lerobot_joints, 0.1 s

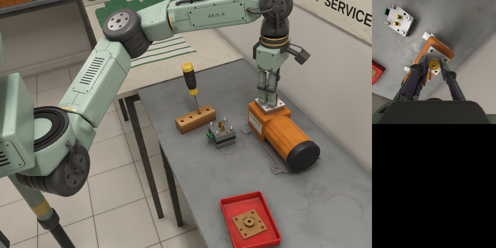R joints -51 111 84 82 -110 -98 -158, 778 69 136, 0 0 -100, 83 56 0, 30. Torso joints 618. Base. Camera 375 -552 665, 19 74 -64, 93 -34 -11
{"j1.pos": -50.7, "j2.pos": 111.1, "j3.pos": 84.5, "j4.pos": 81.9, "j5.pos": -110.2, "j6.pos": -98.3, "j7.pos": -157.9, "grip.pos": 25, "t1.pos": 618.1, "forward.pos": 0.0, "left.pos": 0.0, "turn_left.pos": 0.0}

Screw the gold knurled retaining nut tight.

{"j1.pos": -50.7, "j2.pos": 110.2, "j3.pos": 83.5, "j4.pos": 81.9, "j5.pos": -109.1, "j6.pos": -99.1, "j7.pos": -150.3, "grip.pos": 16, "t1.pos": 618.1, "forward.pos": 0.1, "left.pos": 0.0, "turn_left.pos": 0.0}
